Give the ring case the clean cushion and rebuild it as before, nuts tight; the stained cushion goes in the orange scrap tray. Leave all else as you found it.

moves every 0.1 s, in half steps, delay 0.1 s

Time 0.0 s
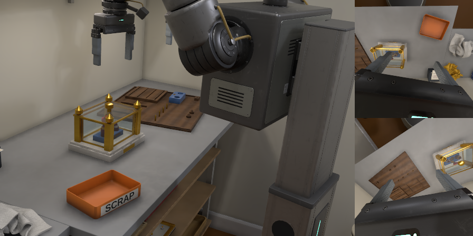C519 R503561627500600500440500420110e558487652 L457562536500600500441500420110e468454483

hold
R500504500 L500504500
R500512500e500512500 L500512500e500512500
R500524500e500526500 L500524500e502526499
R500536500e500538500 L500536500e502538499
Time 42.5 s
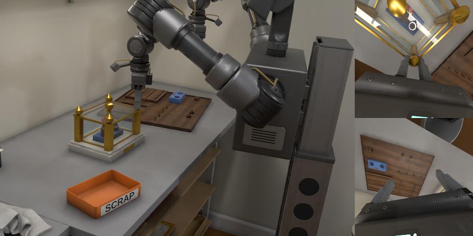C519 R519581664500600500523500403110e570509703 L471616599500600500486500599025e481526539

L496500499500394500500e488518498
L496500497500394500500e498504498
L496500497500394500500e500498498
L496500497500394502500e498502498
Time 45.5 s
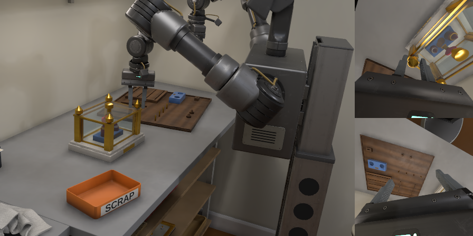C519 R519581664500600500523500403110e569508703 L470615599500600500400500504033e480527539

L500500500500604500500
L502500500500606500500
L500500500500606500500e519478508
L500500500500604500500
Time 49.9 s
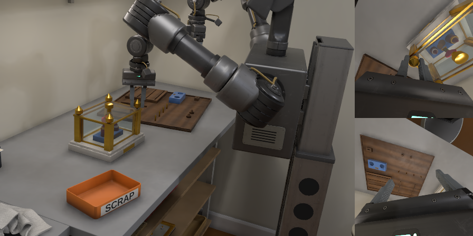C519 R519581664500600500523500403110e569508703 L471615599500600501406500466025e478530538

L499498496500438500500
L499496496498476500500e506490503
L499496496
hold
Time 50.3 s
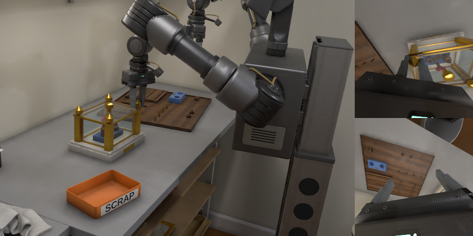C519 R519581664500600500523500403110e569508703 L470615599500600500426500433025e478530538

L500498498500502500500
hold
hold
hold
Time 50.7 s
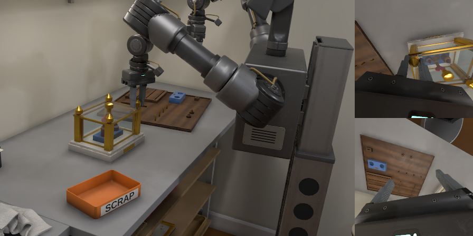C519 R519581664500600500523500403110e569508703 L471615599500600500426500433025e479529539

L500478498
L502460498500504500500
L511458495500522500500
L521468493500544500500
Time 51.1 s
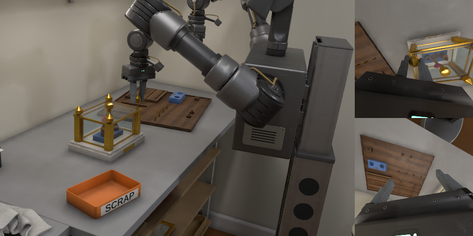C519 R519581664500600500523500403110e569508703 L471608598500600500421500439025e481525538

L527482493500554500500
L529492490498560500500e515476490
L533498490498568500500e515478490
L537500489500576498500e511482489
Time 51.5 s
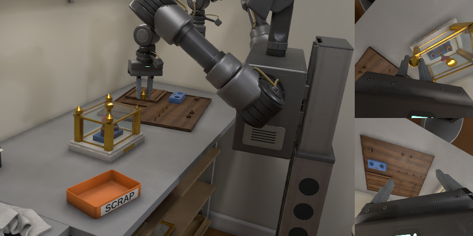C519 R519581664500600500523500403110e569508703 L477606597499600500404499473025e483522536

L541504489500582498500e509484489
L541512487500588500500e507486491
L541524487500588500500e503494494
L541534487500586500500e498502498
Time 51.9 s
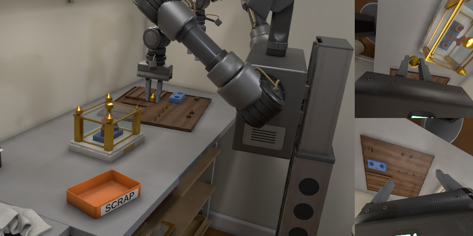C519 R519581664500600500523500403110e569508703 L486609594500600500409500543025e485518534

L541540487500584500500e497508504
L541544487500584500500e495510509
L541546487500584498500e494512513
L539546487500584498500
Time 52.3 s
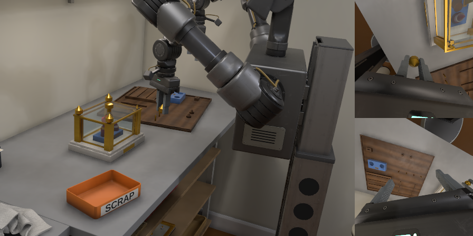C519 R519581664500600500523500403110e570509703 L494617591500600500446500584025e485519535

L539546489500580500500
L537550489500576500500
L531564490500566500500
L523576493500552500500e485544538
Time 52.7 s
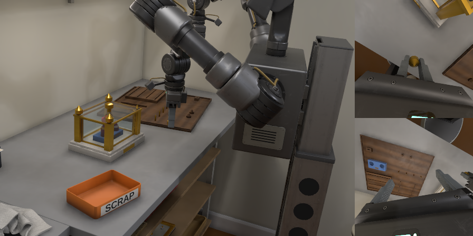C519 R519581664500600500523500403110e569508703 L502628589500600500502500600025e483523539

L518578496500536500500
L512574497500524500500
L506560497500514500500
L504540498
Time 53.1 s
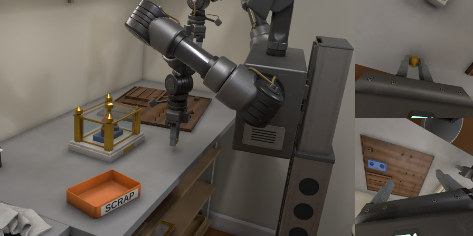C519 R519581664500600500523500403110e569508703 L506644588500600499527500596025e479534547

L502520498502502502500
hold
L500500500500500500500
hold
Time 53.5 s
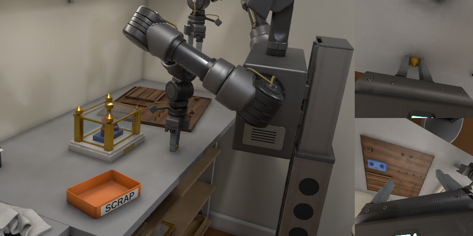C519 R519581664500600500523500403110e569508703 L506648587500600500528500596025e477539549

hold
L500500500500500500521
hold
hold
hold
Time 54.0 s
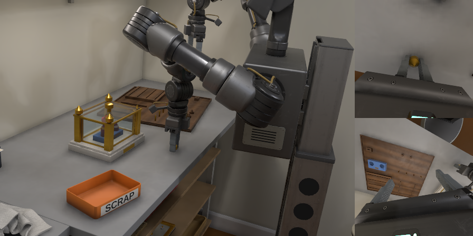C519 R519581664500600500523500403110e569508703 L506648587500600500528500596036e477539549

hold
hold
L500496500
L500474500
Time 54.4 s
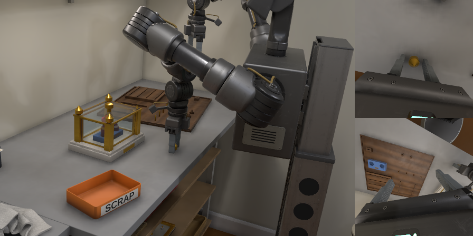C519 R519581664500600500523500403110e569508703 L506648587500600500528500596046e478539549

L498448498500502500500
L489428493500514500500
L478420489500528500500e522432449
L465418482500546500500
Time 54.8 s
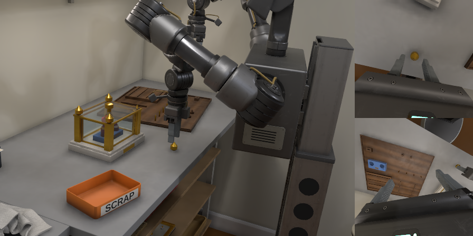C519 R519581664500600500523500403110e569508703 L504636587500600500535500594046e479531544

L457422477500558500500
L450430474500566500500
L446438471498570500500
L446442471498572500500e519464445
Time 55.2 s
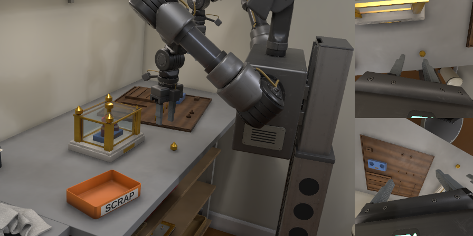C519 R519581664500600500523500403110e570509703 L493618581500600500577500564046e484517526

L446444473500574500500e522466451
L444452473500576500500e519474455
L442462469500578500500e516480464
L439478467500580502500
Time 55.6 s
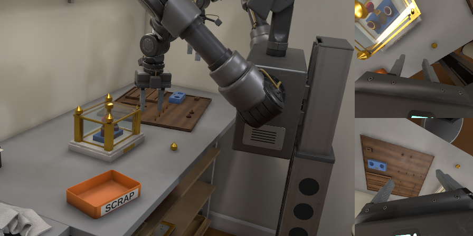C519 R519581664500600500523500403110e570508703 L482609576500600500598500521046e487512518

L437490468500584502500
L437498468498584500500
L435500468498586500500
L437502468500584502500e492510485
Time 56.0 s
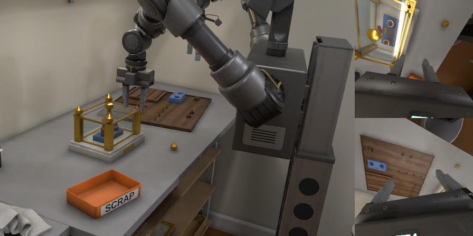C519 R519581664500600500523500403110e569508703 L469606569500600500592500460046e488511513

L440502469500582502500e481522480
L446502471500574500500e480524482
L455502475500564500500e489514491
L468500484500546502500
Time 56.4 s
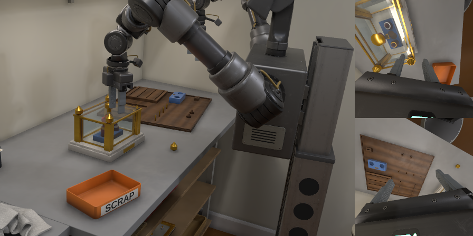C519 R519581664500600500523500403110e570508703 L455607562501600501551500414046e485515509

L478498489498530502500
L489498495498516500500
hold
hold
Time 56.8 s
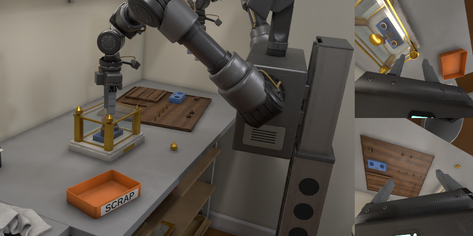C519 R519581664500600500523500403110e570508703 L452607560500600500538500407046e485515509

hold
hold
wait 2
L502522500500506500500
L502544500502510500500
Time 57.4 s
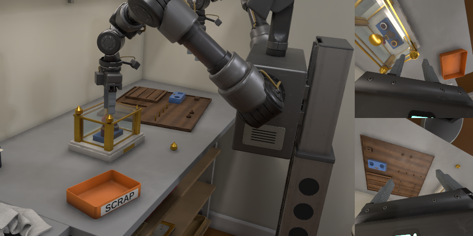C519 R519581664500600500523500403110e570508703 L452607560500600500538500407046e484516509

L502546500
L500536500500502500500
L500520500
hold
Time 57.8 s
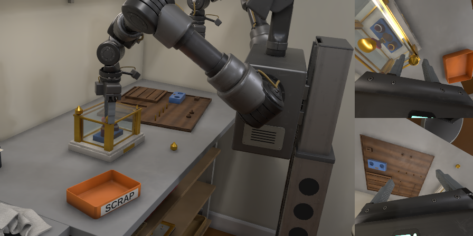C519 R519581664500600500523500403110e570508703 L452616560500600500534500406046e481520509

hold
hold
L500500500500500500470
L500500500
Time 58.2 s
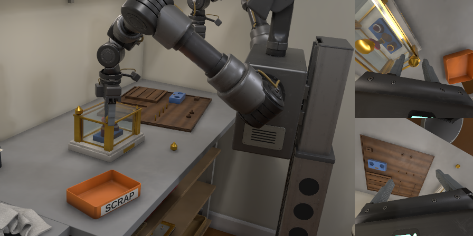C519 R519581664500600500523500403110e570508703 L452616560500600500534500406046e481520509

hold
hold
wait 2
L500500498500498500500
L500500498500488500500
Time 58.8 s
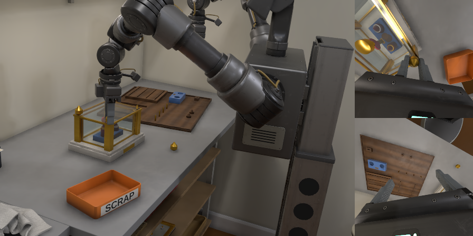C519 R519581664500600500523500403110e570508703 L452616560500600500534500406025e481520509

L500500498500480500500
L500500498500484500500
hold
hold
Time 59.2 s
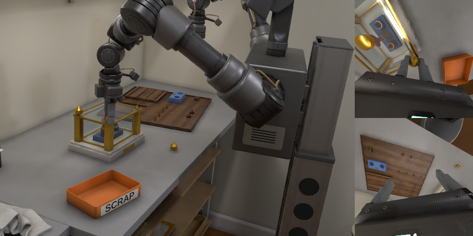C519 R519581664500600500523500403110e570508703 L452616560500600500542500409025e480521509

L500500500500454500500
L500500500500408500500
L500500500500392500500
L500500500500392500500e493512491
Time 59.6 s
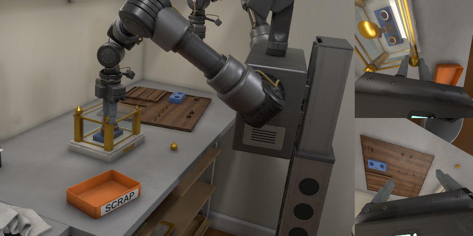C519 R519581664500600500523500403110e570508703 L452616560500600500570500428025e479522508

L500500500500392500500
L500500500500392500500
L500498500502392500500
L500498500502390500500
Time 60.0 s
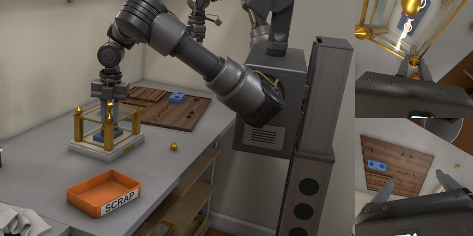C519 R519581664500600500523500403110e570508703 L452616560500600500599500511025e477527506

L500498500500392500500e493512495
L500500500500392500500
L500500500500390500500
L500498498502392500500e496508497
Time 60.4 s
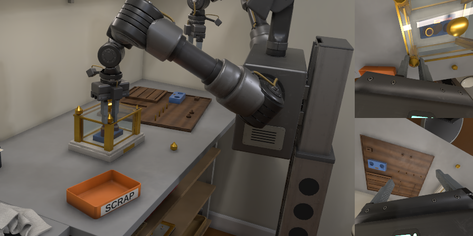C519 R519581664500600500523500403110e570508703 L452616560500600500560500580025e475530505

L500498498502390500500e504492499
L500498498500390500500
L500500498500390500500e498504498
L500500498500392500500e504494501
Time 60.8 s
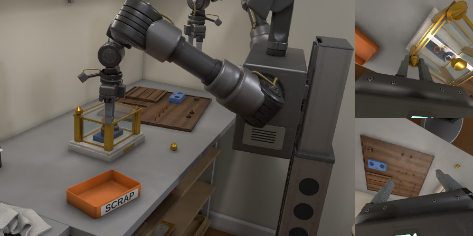C519 R519581664500600500523500403110e569508703 L452616560500600500493500600025e475530505

L500500498502392500500
L500500498502390500500e499502496
L500500498502392500500e504492499
L500500498500392500500
